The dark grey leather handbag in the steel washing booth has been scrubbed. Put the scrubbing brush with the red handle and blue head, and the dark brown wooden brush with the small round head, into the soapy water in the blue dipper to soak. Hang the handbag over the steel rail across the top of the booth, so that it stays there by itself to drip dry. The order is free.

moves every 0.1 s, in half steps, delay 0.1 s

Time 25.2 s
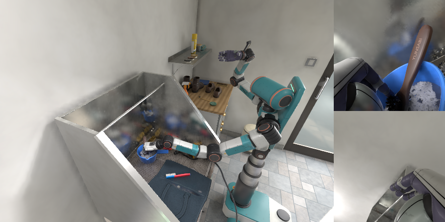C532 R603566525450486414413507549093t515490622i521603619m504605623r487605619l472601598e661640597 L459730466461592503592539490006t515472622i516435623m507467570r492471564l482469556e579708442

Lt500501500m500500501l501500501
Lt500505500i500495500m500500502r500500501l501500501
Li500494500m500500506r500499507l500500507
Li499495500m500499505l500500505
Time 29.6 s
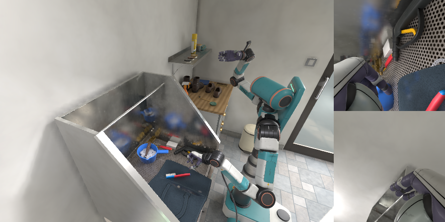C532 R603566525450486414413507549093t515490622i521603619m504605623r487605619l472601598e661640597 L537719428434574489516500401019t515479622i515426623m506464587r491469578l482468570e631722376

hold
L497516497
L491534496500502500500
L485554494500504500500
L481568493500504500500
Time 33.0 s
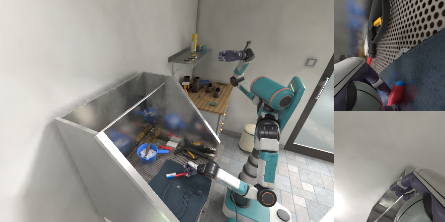C532 R603566525450486414413507549093t515490622i521603619m504605623r487605619l472601598e661640597 L532742427434574491513500401000t515460623i515430623m506463587r491469578l482468570e636727380

Lt500496499i501507499
Lt499497500i500502500l500500501
Li500502500
Lt500493497i500503500m500501499
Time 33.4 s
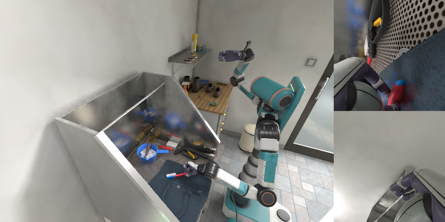C532 R603566525450486414413507549093t515490622i521603619m504605623r487605619l472601598e661640597 L532742427434574491513500401000t516460623i516436622m506463587r491469578l482468570e636727380

Lt502481490i503516496m500502496r500501496l501500498
Lt504471483i505527490l502501496
Lt503470482i505530488m501502496r500501496
Lt503470483i505530488m501502496r500501496l502500496
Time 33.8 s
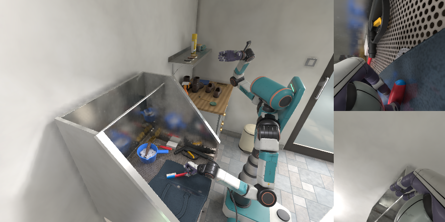C532 R603566525450486414413507549093t515490622i521603619m504605623r487605619l472601598e661640597 L532742427434574491513500401000t516457621i516438622m506464585r492470575l482469567e636727380

Lm500502496r500501496l502500496
Lm500502496r500501496
Lm500502496r500501496l501501496
hold
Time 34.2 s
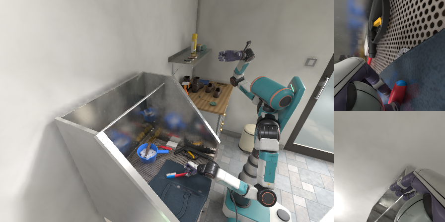C532 R603566525450486414413507549093t515490622i521603619m504605623r487605619l472601598e661640597 L532742427434574491513500401000t516457622i517439622m506464583r492471572l484469563e636727380

Lt504470483m500501496r500501496l500501496
Lm500501496r500501496l500500497
L500502500
Lm501501496r500500496
hold
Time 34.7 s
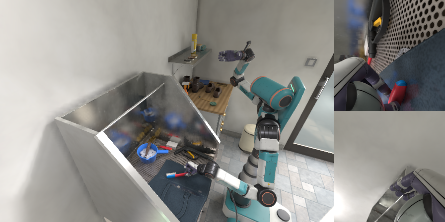C532 R603566525450486414413507549093t515490622i521603619m504605623r487605619l472601598e661640597 L532742427434574491513500401000t516457621i517438622m506464580r492472567l483470558e636727380

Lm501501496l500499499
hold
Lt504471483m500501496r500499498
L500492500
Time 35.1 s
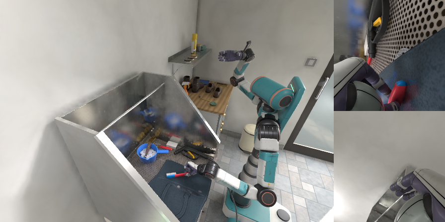C532 R603566525450486414413507549093t515490622i521603619m504605623r487605619l472601598e661640597 L532742427434574491513500401000t516457621i517438622m507465577r492472565l483469556e636727380

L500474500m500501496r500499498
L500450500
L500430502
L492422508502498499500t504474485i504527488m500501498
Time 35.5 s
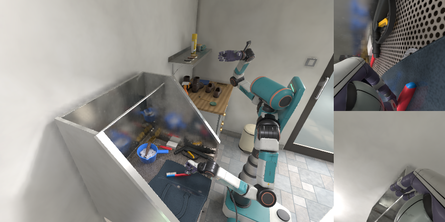C532 R603566525450486414413507549093t515490622i521603619m504605623r487605619l472601598e661640597 L532735427434574491513500401000t516452619i518443621m507465574r492471564l483469556e633724377

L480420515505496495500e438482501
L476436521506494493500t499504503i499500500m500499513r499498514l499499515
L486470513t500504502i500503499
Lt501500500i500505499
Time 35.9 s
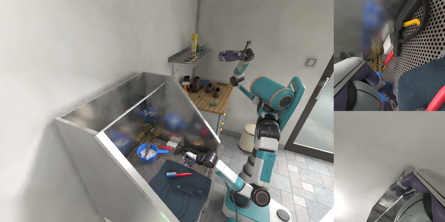C532 R603566525450486414413507549093t515490622i521603619m504605623r487605619l472601598e661640597 L528720430437577492516502401000t515455621i517443621m506465577r492470571l482469563e622721378

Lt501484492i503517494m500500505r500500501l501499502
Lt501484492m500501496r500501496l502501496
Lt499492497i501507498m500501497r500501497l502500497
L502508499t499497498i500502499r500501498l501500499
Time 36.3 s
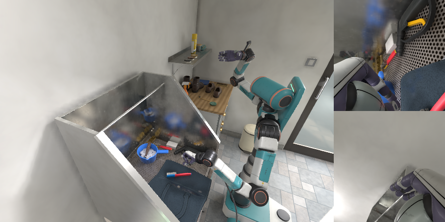C532 R603566525450486414413507549093t515490622i521603619m504605623r487605619l472601598e661640597 L528720430437577492516503401000t517456622i519446621m506465579r492470575l483469567e622721378

L503518495500504502500t498510500i498492502m500500504r500500501l500499502
L504526493498506501500t498520500i497481502m500499506r500499502
L506528493498504501500t498522500i497480502m500498507r500499502l500499502
L508530494498504501500t499516500m500498505l500499502
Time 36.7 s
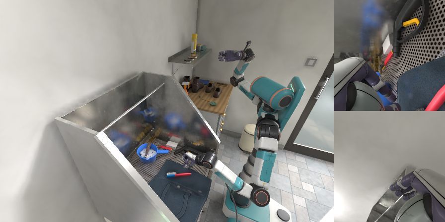C532 R603566525450486414413507549093t515490622i521603619m504605623r487605619l472601598e661640597 L529724429436576492514502401003t515468622i516435623m506465583r492469577l483468568e626722377

L506530493499506504500m500499503l500500502
L504528493499506504500t500502500
L504528493498504501500i500500499
L505528495l500500501
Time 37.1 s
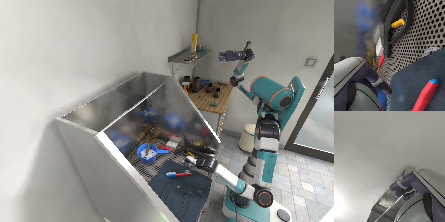C532 R603566525450486414413507549093t515490622i521603619m504605623r487605619l472601598e661640597 L530731428434575494510501400020t515480622i515425623m506464587r492469578l482468569e630723377

L505528497500502502500
L502526499
L500524500500502500500i500500501
L500524500e508510508
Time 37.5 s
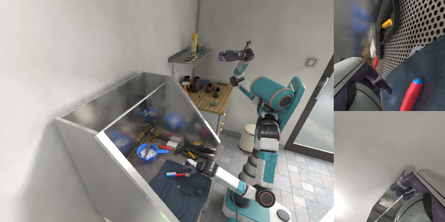C532 R603566525450486414413507549093t515490622i521603619m504605623r487605619l472601598e661640597 L530737427433574495508500400020t515479622i515426622m506464587r492469578l482468570e633724378

L502526499
L502520499
L500512500
L500506500
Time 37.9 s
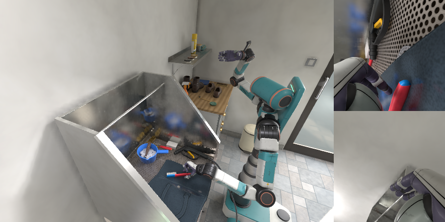C532 R603566525450486414413507549093t515490622i521603619m504605623r487605619l472601598e661640597 L530742427433574495508500400020t515479622i515426623m506464587r492469578l482468570e634726379

L500502500
hold
Lt500498500i500508499
Lt500495500i500511499
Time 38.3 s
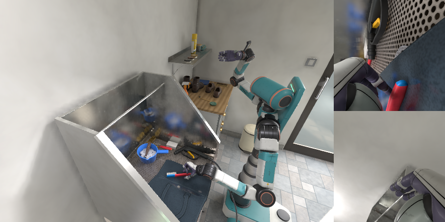C532 R603566525450486414413507549093t515490622i521603619m504605623r487605619l472601598e661640597 L530743427433575495508500400019t515479622i515427623m506464587r492469578l482468570e634726379

Li500509499
Lt500495500i500503500
Lt500496500i500502500
Lt500496500
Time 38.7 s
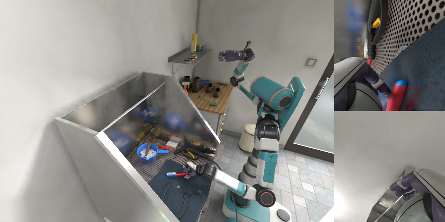C532 R603566525450486414413507549093t515490622i521603619m504605623r487605619l472601598e661640597 L530743427433575495508500400009t515474622i515436623m506464587r492469578l482468570e634726379

Lt500496500i500503500
Lt500495500i501504499
Lt500495500i501505499
Lt500495500
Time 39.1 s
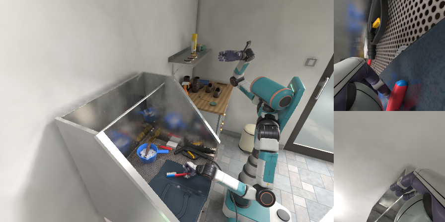C532 R603566525450486414413507549093t515490622i521603619m504605623r487605619l472601598e661640597 L530742427433574495508500400001t515468622i516440622m506464587r492469578l482468570e634726379

Lt500495500i499496501
Lt500496500
Lt500495500i499497501
Lt500495500i501503500
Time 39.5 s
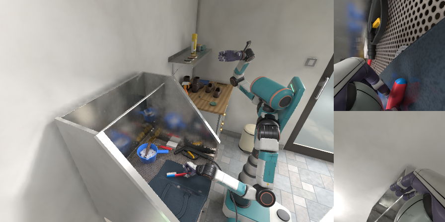C532 R603566525450486414413507549093t515490622i521603619m504605623r487605619l472601598e661640597 L530742427433574495508500400000t515463622i516437622m506464587r492469578l482468570e634726379

Lt500495500
Lt500499499i500501500
Lt501488495i501510498m500501498r500500498l500500499
Lt502479490i503520494m500502496r500501496l501501497
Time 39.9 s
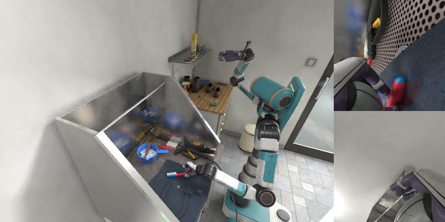C532 R603566525450486414413507549093t515490622i521603619m504605623r487605619l472601598e661640597 L530742427433574495508500400000t515462622i516439622m506464587r492469578l482468570e634726379

Lt504474486i505527490m500502496l502501496
Li504525490m500502496r500501496l502500496
Lt504472486i505525490m500502496r500501496l502500496
Lm500502496r500501496l501501496
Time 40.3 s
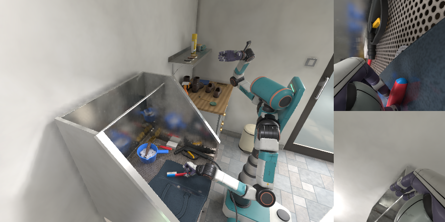C532 R603566525450486414413507549093t515490622i521603619m504605623r487605619l472601598e661640597 L530742427433574495508500400000t516461622i517441622m506465583r492470573l483469565e634726379

Lm501502496r500501496l501501496
L500494500i505525490m501501496r500501496l500501496
L500478500m501501496r500501496
L500456500m500501496r500501496l500500498
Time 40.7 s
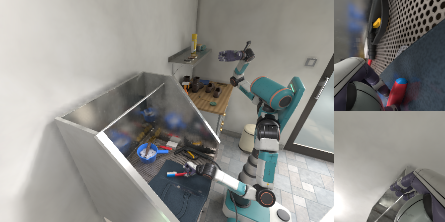C532 R603566525450486414413507549093t515490622i521603619m504605623r487605619l472601598e661640597 L530741427434575495508500400000t515461622i516441622m507466580r492471569l483470560e634725379

L500436502t504473487m500501496r500501496l501499498
L495424505500498498500t502481492i503517495m500501496r500500496
L484420514503494495500t502486495i502511497m500501496l500499498e447480499
L470420528508490492500m500501496r500500497e428480508
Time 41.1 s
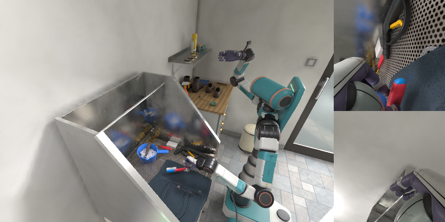C532 R603566525450486414413507549093t515490622i521603619m504605623r487605619l472601598e661640597 L529725429435576494510501401000t515461622i517441622m507467576r492472566l484469557e625721377

L454422542512488486500m500501496e407472518
L443424554515484483500t502485494m500501496r499499498e395466531
L438426556515482483500t502484494m500500496e395462541
L440428559515482483500t503482492i502514496l501500501e400462551
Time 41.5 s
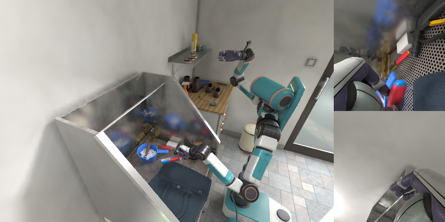C532 R603566525450486414413507549093t515490622i521603619m504605623r487605619l472601598e661640597 L517709439445583495522509403000t515462622i517441622m507468571r492471564l483469556e603714383

L437432562517480482500t503479491i502517495e405462565
L432440565518478480500t504477489i503520493e411462574
L429454567518478480500t504474487i504522492e421464583
L426466570519478480500t505472485i505524490
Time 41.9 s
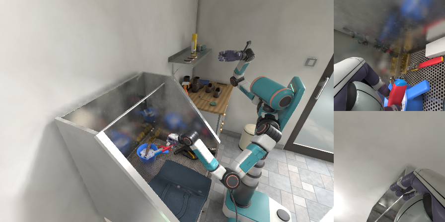C532 R603566525450486414413507549093t515490622i521603619m504605623r487605619l472601598e661640597 L503697453460592498539515409000t515461622i516441622m507467570r492471564l483469556e584705398

L426480572519478480500i505525490
L426492570519478480500
L426502570518478480500
L431506567517480482500
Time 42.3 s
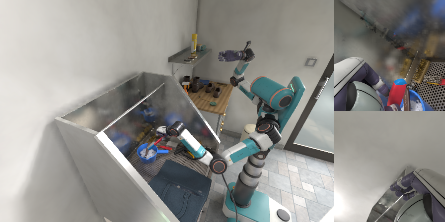C532 R603566525450486414413507549093t515490622i521603619m504605623r487605619l472601598e661640597 L487694468475597506557519420000t515460622i516441622m507467570r492471564l483469556e572696417

L443506556514484485500
L459506539511488488500
L478506523507492496500
L488504514502496499500t504473486i504525490l500500501
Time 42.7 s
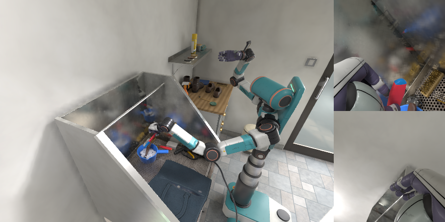C532 R603566525450486414413507549093t515490622i521603619m504605623r487605619l472601598e661640597 L478695477484598512566520428000t515460622i516441622m507467570r492471564l483469556e568689428

Lt503481492i503517495r500500498
Lt502486495i501511497
Lt503487495i500512497
Lt503486494i501511497
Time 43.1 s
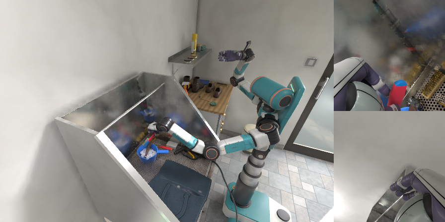C532 R603566525450486414413507549093t515490622i521603619m504605623r487605619l472601598e661640597 L477695478484598512567520428000t515461622i516440622m507467570r492471564l483469556e567688429

L502502500502498500500t503485494r500500499
L502504500502492500500
L500508498500486500500
L502514499500480498500
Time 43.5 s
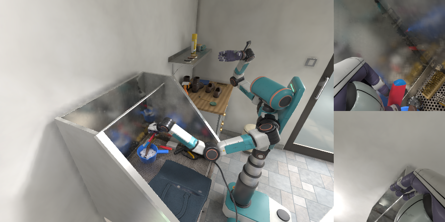C532 R603566525450486414413507549093t515490622i521603619m504605623r487605619l472601598e661640597 L477696478483598512571520432000t515461622i516440622m507467570r492471564l483469556e568690428

L502520499502472499500
L502524499502468499500
L502524499501466496500
L502524499501466496500
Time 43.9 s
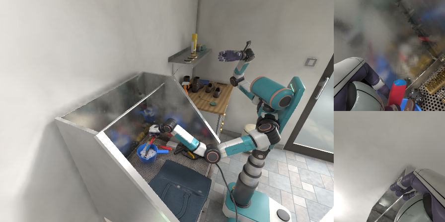C532 R603566525450486414413507549093t515490622i521603619m504605623r487605619l472601598e661640597 L477702478483598509585519451000t515461622i516440622m507467570r492471564l483469556e571696429

L502526499502470499500
L502534499502476499500
L502540499500484498500
L500542500498492500500
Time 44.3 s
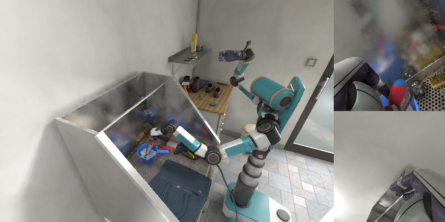C532 R603566525450486414413507549093t515490622i521603619m504605623r487605619l472601598e661640597 L478709477483598508593518467000t515461622i516440622m507467570r492471564l483469556e573701430

L500542500
L502540499500500500500
L502534499
L500522500
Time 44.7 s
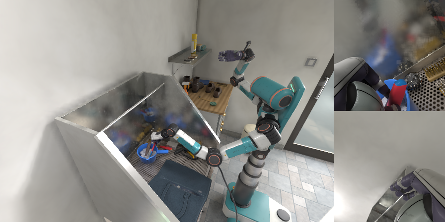C532 R603566525450486414413507549093t515490622i521603619m504605623r487605619l472601598e661640597 L478718477483598507593518468000t515461622i516440622m507467570r492471564l483469556e576705430

L500512500
hold
hold
hold
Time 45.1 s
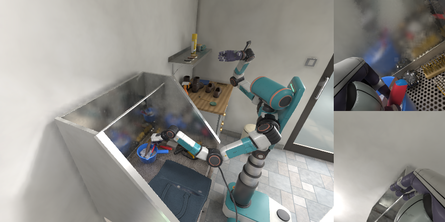C532 R603566525450486414413507549093t515490622i521603619m504605623r487605619l472601598e661640597 L478720477483598507593518468000t515461622i516440622m507467570r492471564l483469556e576705430

hold
Lt503486494i501509497
Lt501494498i500504499
Lt500501500i500501500r500500501l500500501
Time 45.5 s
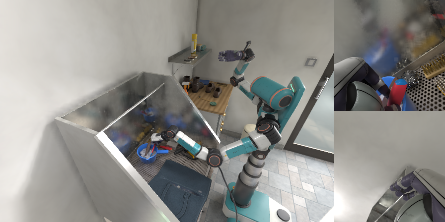C532 R603566525450486414413507549093t515490622i521603619m504605623r487605619l472601598e661640597 L478720477483598507593518468000t516460622i516439622m507467570r492471564l483469556e576705430

Li501501500r500501500l500501500
Lt500502500i500501500r500500499l501500500
Li500499500r500500499l500500499
Lt500502500l500499500
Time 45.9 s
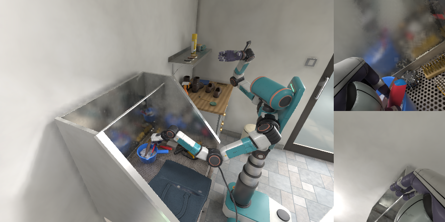C532 R603566525450486414413507549093t515490622i521603619m504605623r487605619l472601598e661640597 L478720477483598507593518468000t515464623i516439622m507467570r492471564l483469556e576705430

Lt500506500i499495501m500500503r500500502l500500502
Lt500510500i499492501m500498506r500501505l500499505
Li499493501m500498508r499499509l500500506
Li500497500m500500509r499499507l500500507
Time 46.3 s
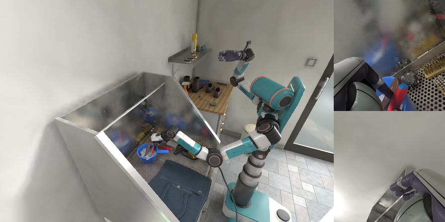C532 R603566525450486414413507549093t515490622i521603619m504605623r487605619l472601598e661640597 L478720477483598507593518468008t515471623i515432623m507466575r492472569l482469560e576705430

Lm500498509r499498508l500499507
Li500501500r500498506l500499507
L502488500m499498504r500499503l500499504
L502470500m499499503r500499502l500499504
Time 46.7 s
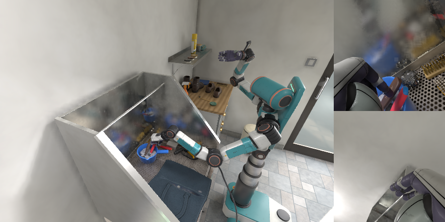C532 R603566525450486414413507549093t515490622i521603619m504605623r487605619l472601598e661640597 L478719477483598507593518468011t515473622i515432623m507464584r491469577l482468568e576705430

L504446499
L505428497m500499502
L505418495
L505418497l500500501
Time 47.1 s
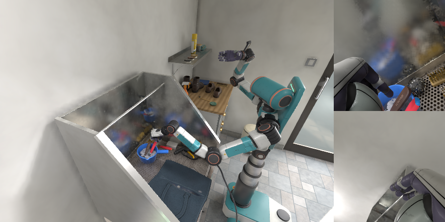C532 R603566525450486414413507549093t515490622i521603619m504605623r487605619l472601598e661640597 L478705477483598507593518468011t515473622i515432623m506464586r491469578l482467570e573700430

L505426497
L505436497
L504456499
L502474500
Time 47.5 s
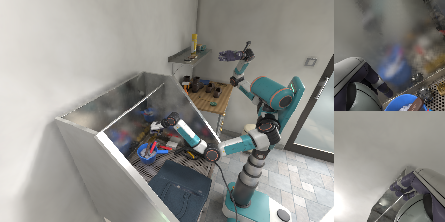C532 R603566525450486414413507549093t515490622i521603619m504605623r487605619l472601598e661640597 L479691476483598507593518468011t515473622i515432623m506463587r491469578l482468570e569693431

L502490500
L500496500
hold
hold
